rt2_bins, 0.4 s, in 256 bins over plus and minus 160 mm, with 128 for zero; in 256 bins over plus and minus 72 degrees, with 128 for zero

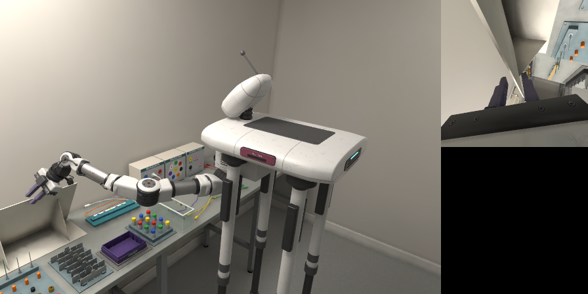R 806 588 270, 39 61 -69, -87 1 -49, 29. Base. Camera -475 1049 966, 55 -76 -35, -80 -60 6

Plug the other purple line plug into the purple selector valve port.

0 97 77 149 119 133 91 188 128 128 128
